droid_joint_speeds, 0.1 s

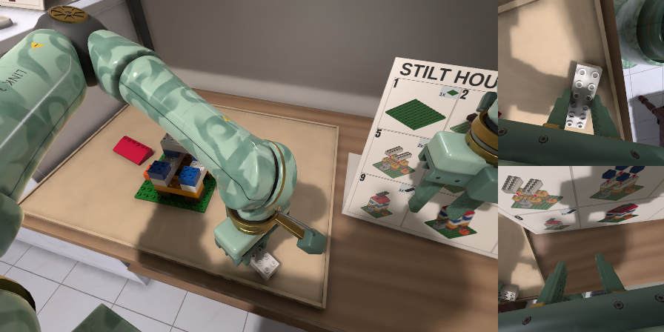R joints 106 33 -83 106 135 -121 -79, 497 -126 131, 0 0 -100, 23 -97 0, 43. L joints 110 33 -107 136 110 -91 21, 351 108 29, 0 0 -100, -95 32 0, 30. Torso joints 210. Base. Head 27 48. Camera 195 36 441, 60 30 -74, 45 -89 0

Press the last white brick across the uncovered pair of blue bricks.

[0.01, 0.00, 0.00, 0.01, 0.00, 0.00, 0.01, 0.61, 0.33, 0.26, 0.10, 0.11, 0.41, -0.05, -0.05, 1.00, 0.000, 0.000, 0.000, 0.00, 0.00, 0.00]
